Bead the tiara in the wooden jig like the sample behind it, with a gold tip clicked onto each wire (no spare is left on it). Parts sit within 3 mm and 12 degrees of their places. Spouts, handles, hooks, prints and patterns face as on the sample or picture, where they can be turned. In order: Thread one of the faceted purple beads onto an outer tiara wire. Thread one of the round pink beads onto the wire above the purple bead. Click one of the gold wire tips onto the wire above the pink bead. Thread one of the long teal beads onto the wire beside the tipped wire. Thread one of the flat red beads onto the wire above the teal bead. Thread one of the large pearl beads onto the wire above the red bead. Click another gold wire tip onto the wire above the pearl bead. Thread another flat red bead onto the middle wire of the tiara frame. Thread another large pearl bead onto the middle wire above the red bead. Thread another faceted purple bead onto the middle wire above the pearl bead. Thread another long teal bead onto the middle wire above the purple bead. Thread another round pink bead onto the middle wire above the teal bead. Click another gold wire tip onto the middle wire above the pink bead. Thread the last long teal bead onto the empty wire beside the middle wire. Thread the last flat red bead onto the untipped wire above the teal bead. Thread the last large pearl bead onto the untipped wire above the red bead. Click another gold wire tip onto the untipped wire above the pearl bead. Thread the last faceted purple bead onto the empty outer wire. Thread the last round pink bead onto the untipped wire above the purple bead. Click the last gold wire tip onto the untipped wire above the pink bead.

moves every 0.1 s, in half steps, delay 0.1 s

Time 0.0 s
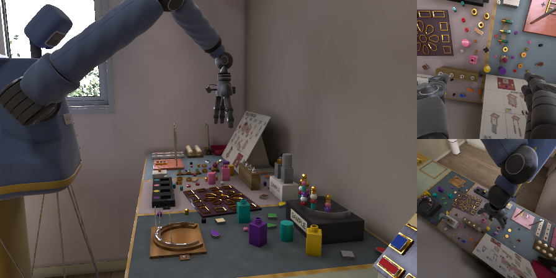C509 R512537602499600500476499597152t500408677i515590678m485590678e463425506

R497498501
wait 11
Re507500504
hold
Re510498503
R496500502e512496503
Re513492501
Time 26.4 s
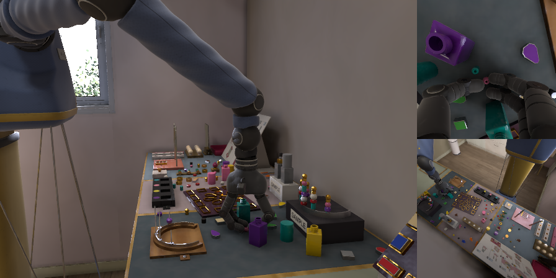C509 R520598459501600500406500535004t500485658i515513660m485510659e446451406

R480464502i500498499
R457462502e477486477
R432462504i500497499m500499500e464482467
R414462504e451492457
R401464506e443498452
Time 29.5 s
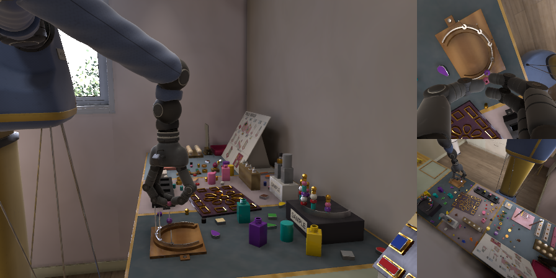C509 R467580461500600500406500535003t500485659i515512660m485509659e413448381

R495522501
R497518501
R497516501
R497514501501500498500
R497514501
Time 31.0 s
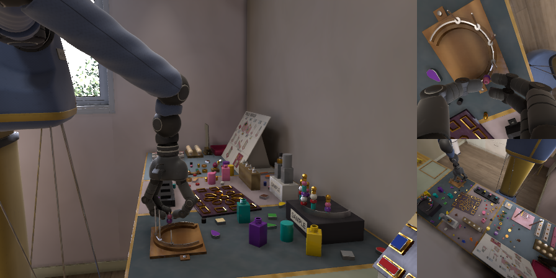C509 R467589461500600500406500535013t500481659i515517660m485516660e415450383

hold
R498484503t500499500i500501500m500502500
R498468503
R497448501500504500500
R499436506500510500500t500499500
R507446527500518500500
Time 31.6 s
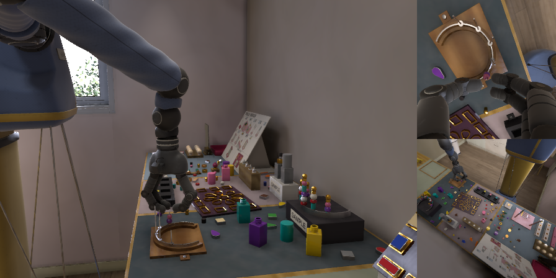C509 R467581461501600500407501537015t500481659i515518660m485518660e411449381

R516468551499524502500
R524502570499526502500
R528530577499528502500
R527540576500528500500
R522540573501528498500
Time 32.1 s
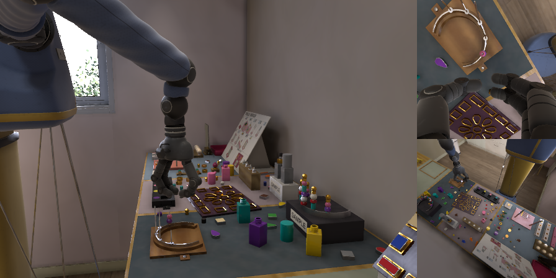C509 R473580477500600500418500558016t500480658i515518660m485518660e431449392

R518540564501528498500
R517538554501526498500
R510530538501522498500
R506522522501518498500
R501510510501512498500
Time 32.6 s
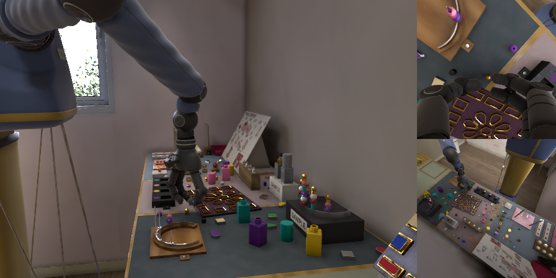C509 R477590491500600500434500575016t500480658i515518660m485518660e443454403

hold
R497496501500500500500
hold
hold
hold
hold
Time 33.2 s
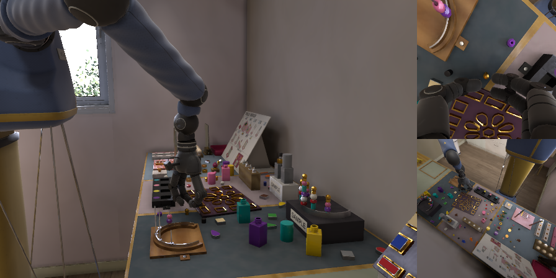C509 R478591491500600500437500577016t500480658i515518660m485518660e444455403

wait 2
R497508501e502500501
R498518499
R500524500
R499526502
R497522501
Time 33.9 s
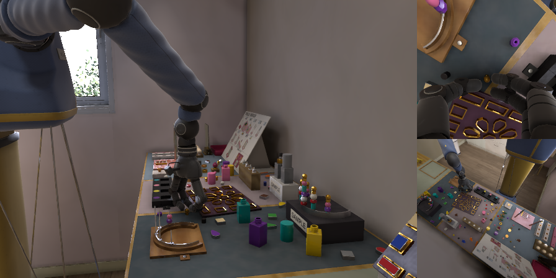C509 R478597491500600500437500577016t500480658i515518660m485518660e445456405

R497514501
R497506501
Ri500501500
Ri500501501
hold
R497502501t500500501i500501501m500501501
R497500501i500502501
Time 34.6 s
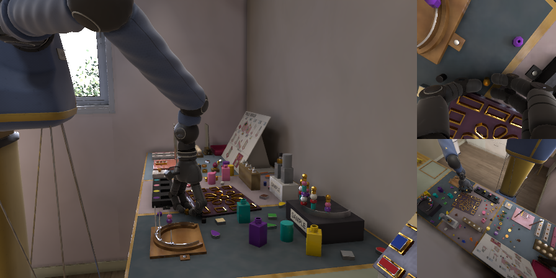C509 R478598491500600500437500577016t500480658i515518659m485518659e445457405

R499496502
R499494502m500501502
R496492502i500501501
R496492502t500504500i500496500m500496500
Rt500505500i500495500m500494499
Rt500505500i500495500m500494499
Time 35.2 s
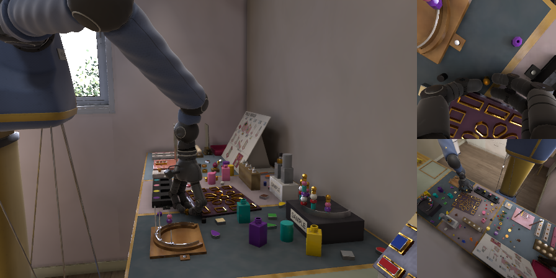C509 R478598491500600500437500577011t500483659i515517660m485516661e445457404

Rt500504500i500495500m500494500
Rt500499500i500499500m500495500
Rm500495500
Rt500500499i500499499m500500499
Rt500503498i500497499m500499499
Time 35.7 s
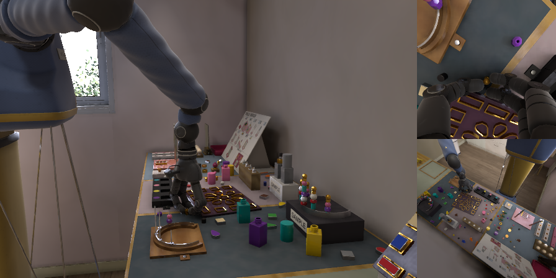C509 R478598491500600500437500577006t500484659i515515660m485509660e445457404

Rt500505497i500496498m500499498
Rt500505498i500495498m500497499
Rm500498499
Ri500495498
Ri500494498m500499500
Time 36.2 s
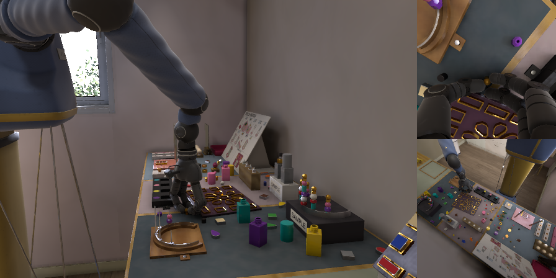C509 R478598491500600500437500577002t500486658i515514660m485508659e445457404

hold
Rt500504499
R497494501
R497484501
R497474501
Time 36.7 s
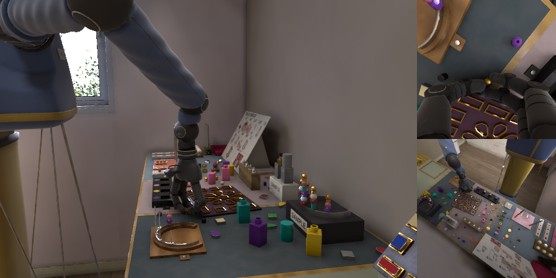C509 R478597491500600500437500577001t500487658i515514661m485507659e445456404

R497464498500494500500
R495456492500486500500e485480486
R485448470500478500500e463474469
R477442445500472500500
R469446423500468500500
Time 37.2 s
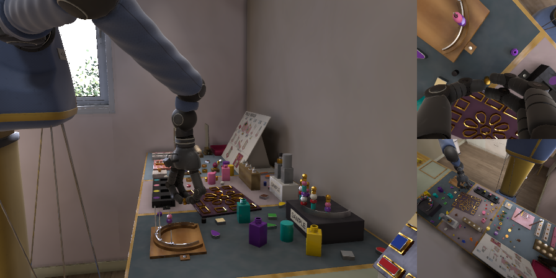C509 R476585484501600500426500567001t500487658i515514661m485507659e436451396

R464454411499466502500i500493496
R465464414497466501500
R471476424497466501500
R478492447499470502500
R485504466499476502500
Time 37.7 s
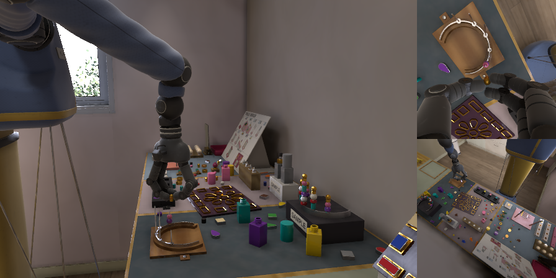C509 R468577463500600500409500541001t500487658i515514661m485507659e413449382

R492506486498486499500
R497500498498496499500
hold
hold
hold
hold
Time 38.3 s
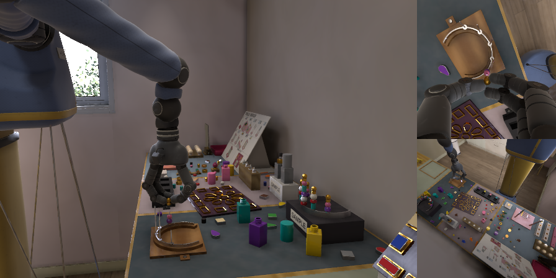C509 R467578461500600500406500535001t500487658i515514661m485507659e411449381

hold
R497510501
R498520499
R498522499
R499516502
R496512502
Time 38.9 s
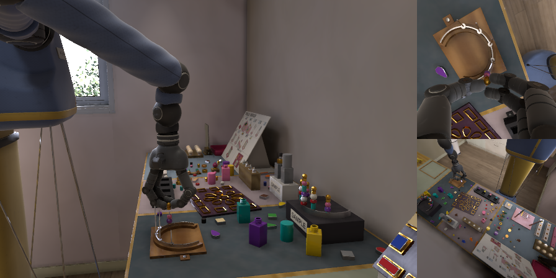C509 R467583461500600500406500535001t500487658i515514661m485507659e413450382

R496508502
hold
hold
hold
Rt500507496i500490495m500496498
R500500500t500512493i500486492m500492495
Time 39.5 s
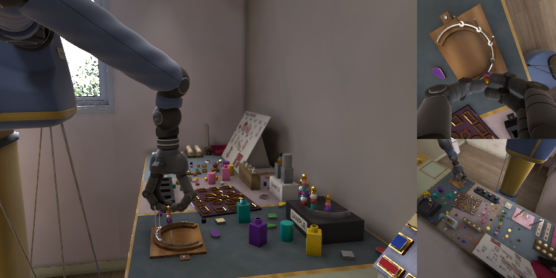C509 R467584461500600500406501535001t500487658i515514660m485506658e413451382

R500502500t500514492i500485492m500491495
R499504502i500484491
R497508501i500483491
R497508501m500496498
hold
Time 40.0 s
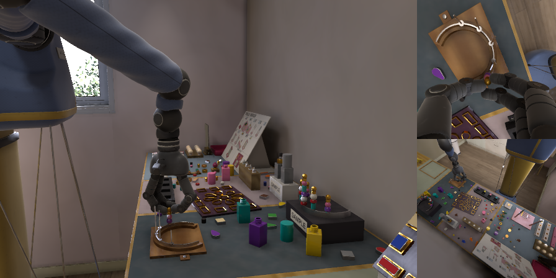C509 R468585461500600499406501535000t500488658i515514660m485501656e414451382

R497504501
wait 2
R497502501
R497500501t500510495i500487494m500497499
Rt500503498i500495498m500499499
Rt500499500i500501500m500501500
Rt500498500i500502500m500502500
Rt500496500i500503500m500504500
Rt500496500i500504500m500505500
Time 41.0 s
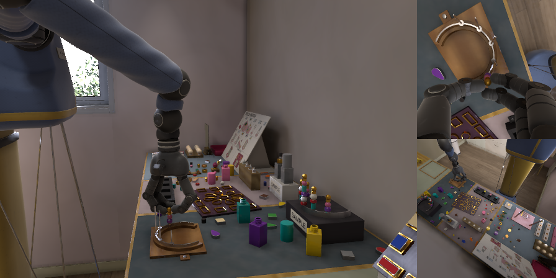C509 R468586461500600500406500535001t500486658i515516660m485502656e414451382

R496496502t500494500i500505500m500512502
Rt500497501i500502500m500512503
Ri500498500m500510503
Rm500506502
Ri500498500m500503502
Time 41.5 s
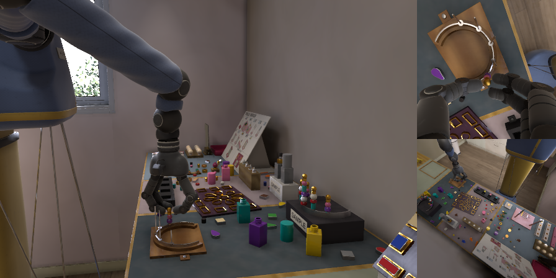C509 R468586461500600500406500535013t500481659i515518660m485516659e414451382

hold
hold
R497484501t500499500m500501500
R497468501
R498446503500498500500
R503432502500496500500
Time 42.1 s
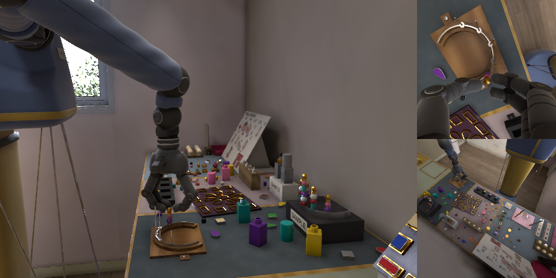C509 R467581460500600500406501535015t500480659i515518660m485518660e411450381

R527440497500490500500
R555462493500486500500e523486509
R578494490499484502500e543490521
R589518488499484502500e556494527
R590530486500484500500
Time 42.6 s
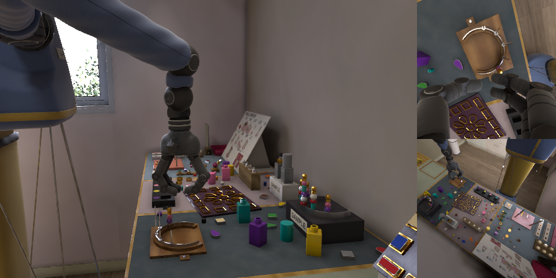C509 R481573459500600500403500524015t500480659i515518660m485518660e418447384

R592530487499482497500
R589530488499482497500
R584530487499484497500
R582530488499484497500e556506538
R579532489499482497500e557506541
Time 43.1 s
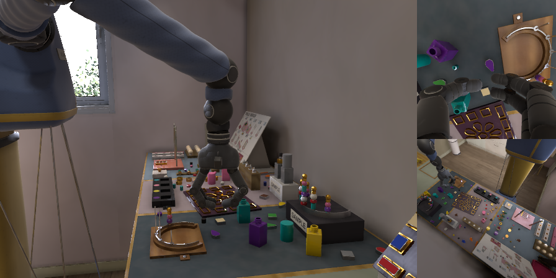C509 R506582455499600500400499509015t500480659i515518660m485518660e433448394

R573530490499482497500e553506541
R562530490499484497500e546512537
R541526494499486497500
R523520497499490497500
R505508499
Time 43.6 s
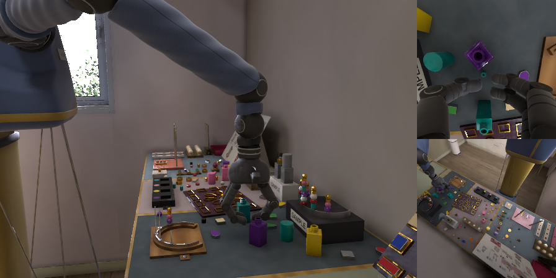C509 R522591453500600500400500493015t500480659i515518660m485518660e444450403

hold
hold
hold
hold
R499498502
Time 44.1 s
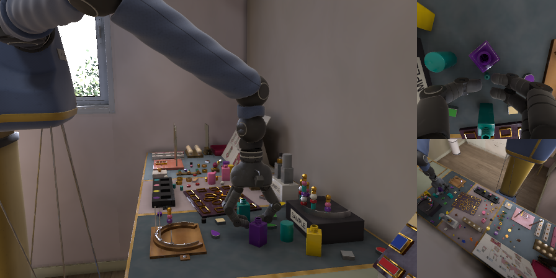C509 R523592453500600500400500493015t500480659i515518660m485518660e444450403

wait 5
R497496501
hold
hold
hold
R495504501
R495514501
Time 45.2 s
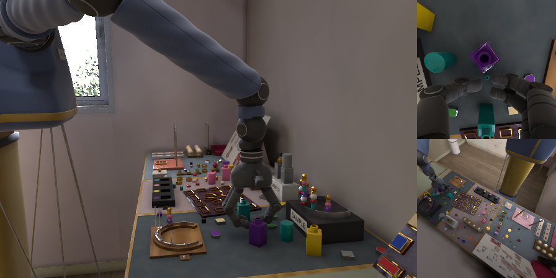C509 R523593453500600500400500493015t500480659i515518660m485518660e444450403

R496522500
R497522501
R497518501
R499512502
R499504502
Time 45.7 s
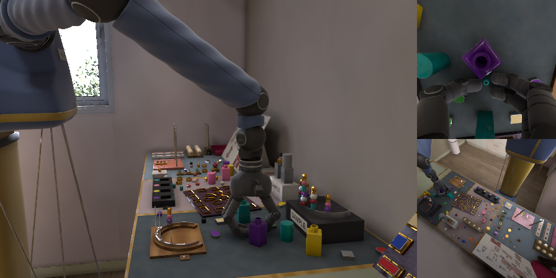C509 R523599452500600500400500493015t500480659i515518660m485518660e445453404

hold
Rt500504500i500496500m500496500
Rt500505500i500495500
Rt500505500m500496500
Rt500504500i500495500m500496500
Rt500498500i500501500m500496500
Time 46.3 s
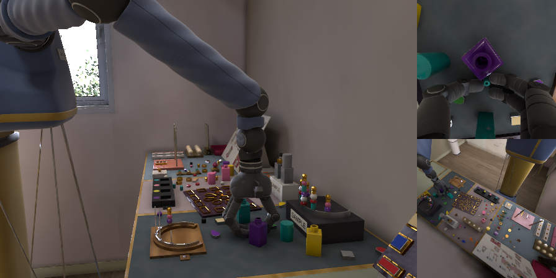C509 R523599452500600500400500493007t500485658i515514660m485514660e445453404

Ri500501500m500496500
Rm500496500
Rm500496500
Rt500502500i500499500m500501500
Rm500501500
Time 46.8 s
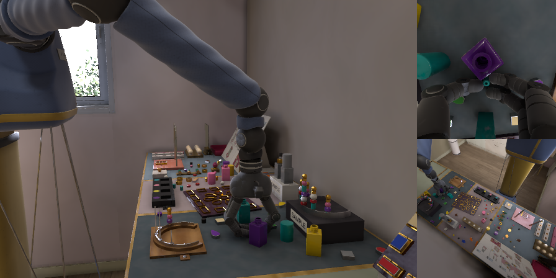C509 R523599452500600500400500493006t500483658i515514660m485508660e445453404

Rt500503500i500498500
hold
hold
Ri500498499m500499500
hold
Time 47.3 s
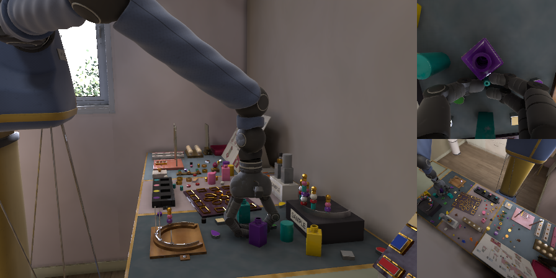C509 R523599452500600500400500493004t500485658i515513660m485510659e445453404

R497496501
R497488501
R496476502
R492468502
R483466501500502500500
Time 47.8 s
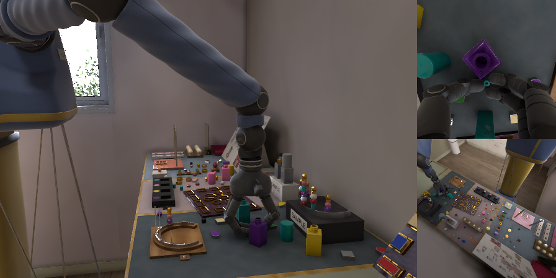C509 R522596452501600500400501493004t500485659i515513660m485509659e443452403

R460464502499506502500
R438462503500512500500
R418460505500514500500
R406460505500514500500e442488456
R402464505499514502500
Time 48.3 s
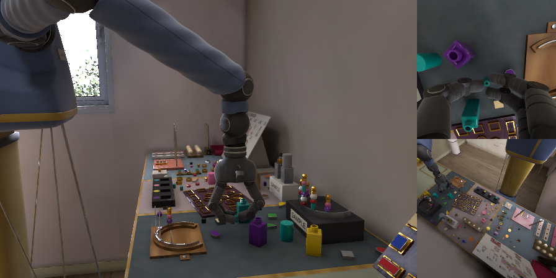C509 R508586453501600500400501501004t500485659i515513660m485509659e430449392

R402466505501514503500
R402468505501514503500
R402468505502514501500
R404470506501514503500
R406474505501514503500
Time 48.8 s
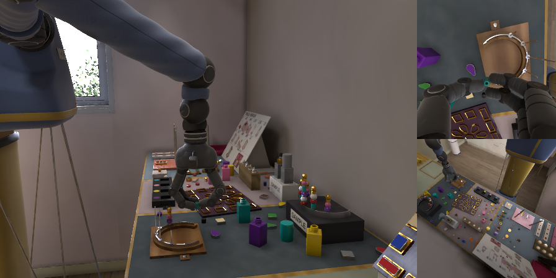C509 R481578453501600500401501515004t500485659i515513660m485509659e412449381

R415480506499512502500
R425486504499512502500
R445494502501512503500
R464502502502508501500
R482504503
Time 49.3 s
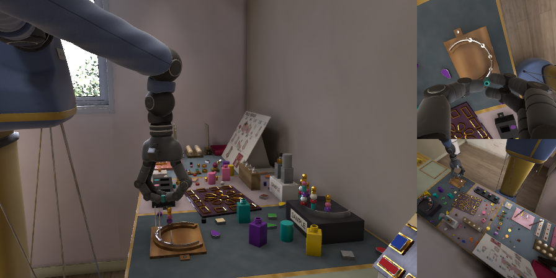C509 R463574453501600500403501526004t500485659i515513660m485509659e400450376

R493500503499502502500
hold
hold
hold
R497496501
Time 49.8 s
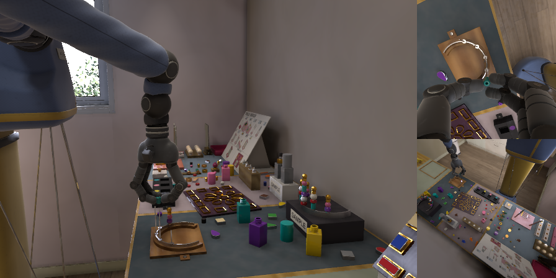C509 R461575454500600499404500527004t500485659i515513660m485509659e400450376

hold
hold
hold
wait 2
R498498503
hold
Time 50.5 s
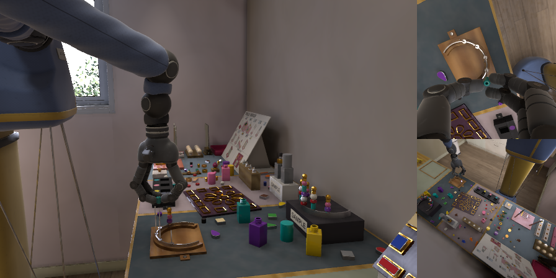C509 R461575454500600500404500527004t500485659i515513660m485509659e400450376

hold
hold
R497510501
R497520501
R497522501
R499518502501500498500
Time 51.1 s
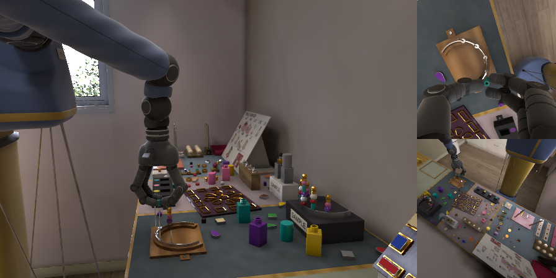C509 R461578454500600499404500527004t500485659i515513660m485509659e402450376

R499518502t500502499i500498500
R497522501
R497532501
R498540499e516504507
R499538502e516502507
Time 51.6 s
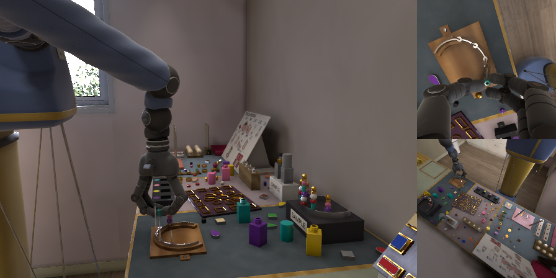C509 R461586454500600500404500527003t500486658i515514661m485509659e405451378

R499526502e512502507
R496512500t500501500i500499500
Rt500499500i500501500m500501500
Rt500497500i500502500m500503500
Rt500496500i500503500m500504500
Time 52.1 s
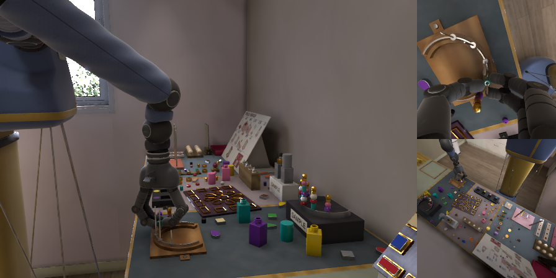C509 R462592454500600500404500527004t500485659i515514661m485509659e406452378

hold
Rt500499500m500504501
Ri500500499m500504500
Rt500501500m500503500
Rm500502500
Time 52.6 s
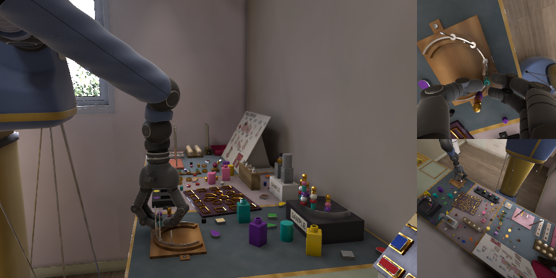C509 R462592454500600500404500527011t500482659i515516660m485515660e406452378

hold
hold
R498482503t500496500i500504500m500505500
R498464503
R499446502t500496500
R499432502
